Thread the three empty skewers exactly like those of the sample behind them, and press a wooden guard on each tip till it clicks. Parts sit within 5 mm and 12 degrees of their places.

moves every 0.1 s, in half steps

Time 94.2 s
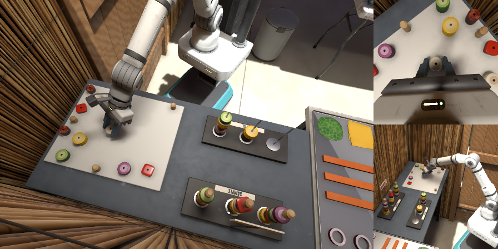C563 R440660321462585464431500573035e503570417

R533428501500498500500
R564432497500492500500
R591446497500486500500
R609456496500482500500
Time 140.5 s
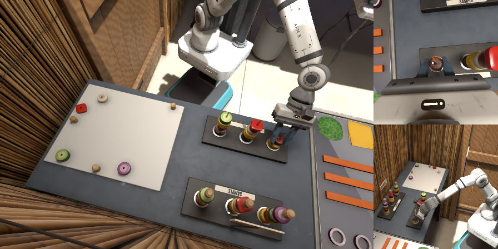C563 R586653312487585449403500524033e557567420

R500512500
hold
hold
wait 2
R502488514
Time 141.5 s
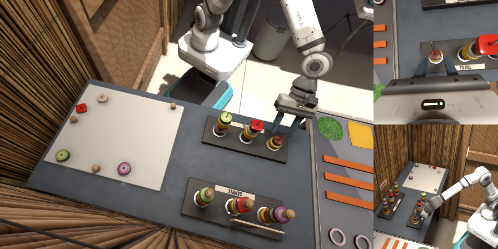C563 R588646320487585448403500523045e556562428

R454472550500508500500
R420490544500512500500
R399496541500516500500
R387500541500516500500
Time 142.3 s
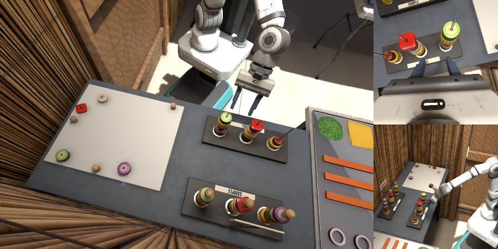C563 R550643337479585451408501540053e540552446

R380506522500518502500
R379506516500520502500
R379508514500522502500
R378508510500520500500
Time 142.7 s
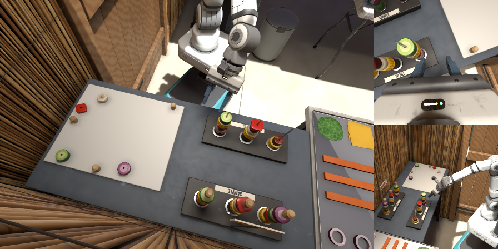C563 R526644341473585454414500552053e535551450

R380508508500518500500
R379508504500518502500
R379508504500518502500
R379510504500518502500
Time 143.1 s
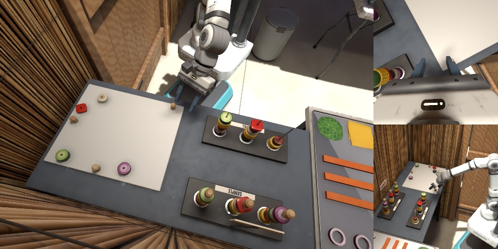C563 R504646342468585458421500561053e530552448

R379510506500516500500
R379508506500516500500
R379508506500518502500
R379508504500518502500
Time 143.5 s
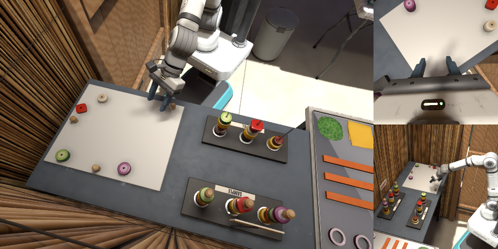C563 R477648343463585463429500571053e523554443

R379510504500516502500
R379508506500516500500
R381508506500516500500
R381508506500518502500
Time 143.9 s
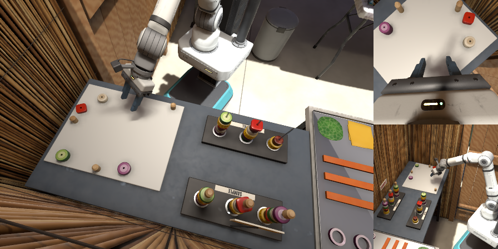C563 R452650344459585467438501578053e514557437

R379510506500518502500
R379508506500518502500
R379508506500516500500
R385508505500516500500
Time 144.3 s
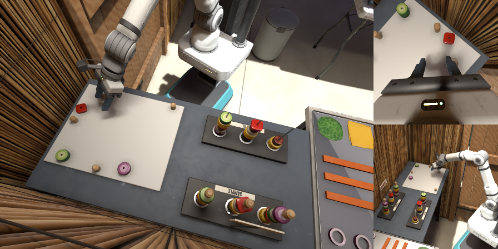C563 R428652345455585473448500585053e503563430

R395508505498514502500
R421504503498512502500
R448502503
R476500502500504500500
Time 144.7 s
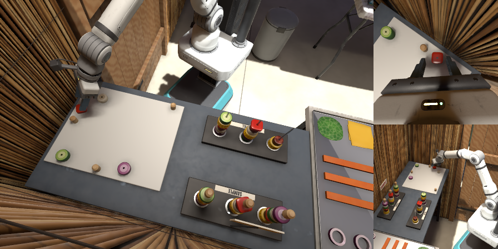C563 R411653345453585476455500589053e494569426

R492500501
hold
hold
hold
R495510497
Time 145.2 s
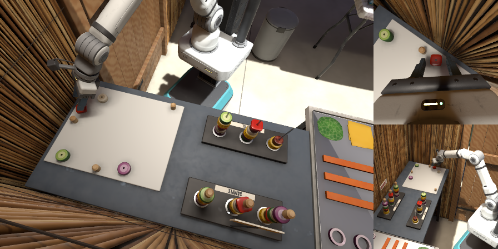C563 R410653345453585476456500590053e493569426

R489520494500500502497
R487532492
R489536494500500500500
R493532497500500500497
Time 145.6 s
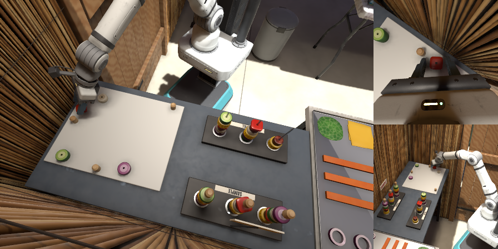C563 R408659344452585477456500590050e491572423

R498522498500500500497
R502512500500500500497
R500504502500500500497
R500500502500500500497
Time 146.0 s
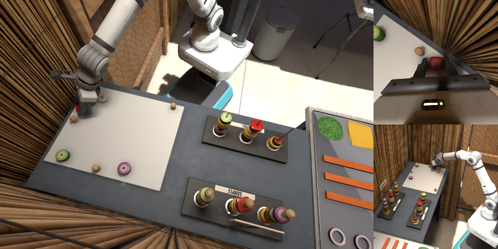C563 R407662344452585477456500590044e490573422

R500498502500500500497
R500500500500500500497
R500500500500500500497
R500500500500500500497
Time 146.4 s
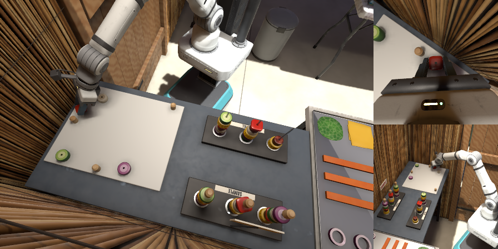C563 R407662344452585477456500590037e490573422

R500498500500500500497
hold
R500500500500500500497
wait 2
R500482500
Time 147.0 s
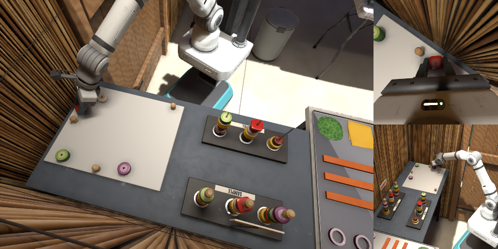C563 R407662344453585477456500590035e490573422

R502462500
R514438498
R532430495500498500500
R561436490500492500500
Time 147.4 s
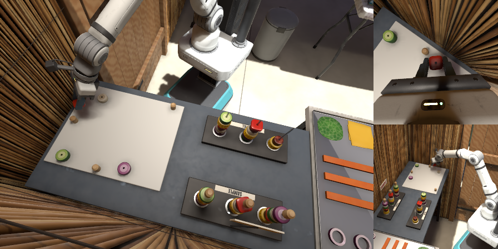C563 R411650343453585476455500589035e494570425

R589454485500486500500
R606466480500482500500
R610470479500484500500
R612470479500484498500
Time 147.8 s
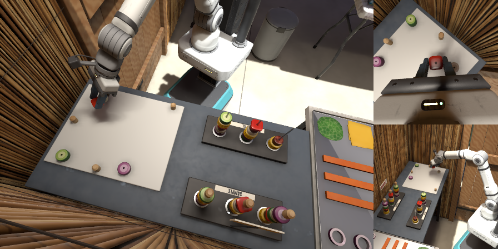C563 R430644340455585471446500584035e505563430

R612470479500484498500
R614470479500484500500
R612470479500484500500
R614472479500484500500
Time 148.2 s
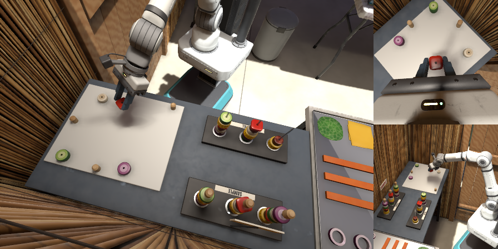C563 R455637335459585466436500577035e515558435

R612472479500484498500
R612470479500484498500
R612470479500484498500
R612470479500484500500
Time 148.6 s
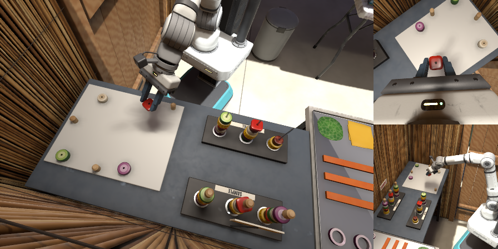C563 R475632332463585462429500570035e523555439

R614470479500484500500
R614470479500484500500
R614470479500482498500
R612472479500482498500
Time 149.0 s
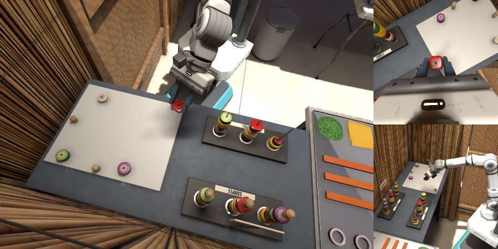C563 R502625327468585457420500560035e529553442

R612474479500482500500
R614478479500482500500
R616480476500480500500
R616484478502482498500
